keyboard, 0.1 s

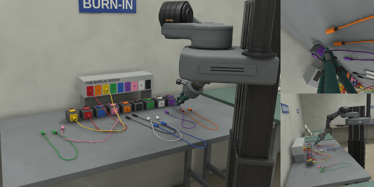R 226 484 1557, -39 69 61, 36 72 -59, 8. Base. Camera 526, 0 26 96, 100 0 0

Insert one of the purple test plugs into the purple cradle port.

> a2 w3 x8
